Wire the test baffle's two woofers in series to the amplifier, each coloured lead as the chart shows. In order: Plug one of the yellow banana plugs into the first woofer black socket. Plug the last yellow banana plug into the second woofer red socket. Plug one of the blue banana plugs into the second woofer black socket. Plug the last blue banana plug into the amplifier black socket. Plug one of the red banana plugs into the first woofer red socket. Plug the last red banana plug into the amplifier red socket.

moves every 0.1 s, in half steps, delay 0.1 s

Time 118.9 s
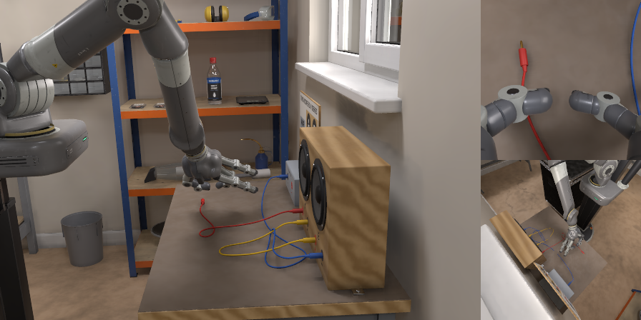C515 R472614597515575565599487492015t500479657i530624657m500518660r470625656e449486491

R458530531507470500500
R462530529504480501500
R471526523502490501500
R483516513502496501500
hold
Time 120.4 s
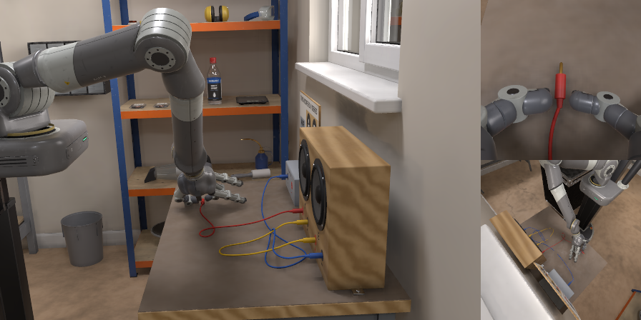C515 R463630610504573569599488507015t500479657i530624657m500518660r470625656e460505499

R500512500
R500506500
Rt500499502
hold
Rt500502502m500496500
Rt500503501
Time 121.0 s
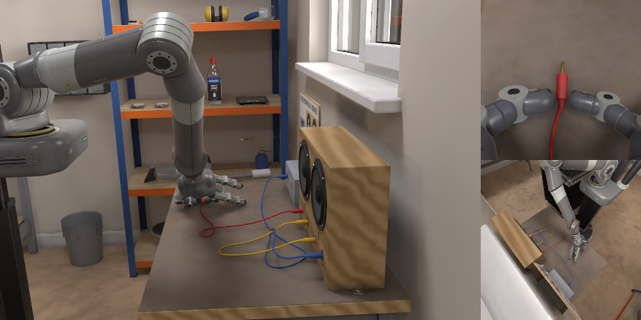C515 R463631611504573568599488507014t500480656i530624657m500518660r470625656e460506499

Rt500503501m500496500
Rt500503501m500496500
Rt500503501m500496500
Rm500501500
Rt500498501m500499500
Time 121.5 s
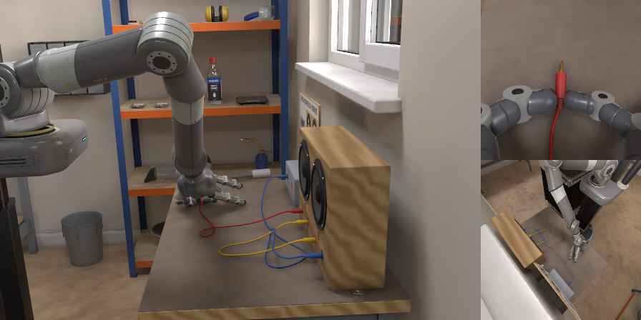C515 R463631611504573568599488507005t500484657i530624657m500513660r470625656e460506499

Rt500503498i500497503m500491495r500496504
Rt500508495i500493506m500482490r500493506
Rt500513493i500493506m500478486r500493506
Ri500492506r500493506
Rt500514492i500492506m500478486r500492506
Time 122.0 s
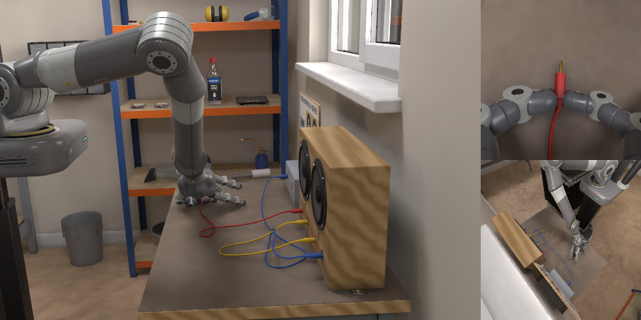C515 R463631611504573568599487507005t500484657i530618662m500512660r470622659e460505499

Ri500492506
Ri500492505r500492506
R500506500i500492505r500492506
Ri500492505
Ri500492505
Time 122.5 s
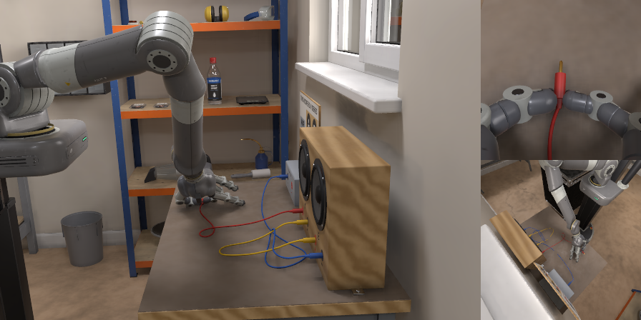C515 R463631611505573568599487507004t500484657i530606671m500512660r470619661e460505500

Ri500509494r500507494
Ri500513491r500511490
Ri500513491r500512489
Ri500513490r500507493
Ri500512491r500499501
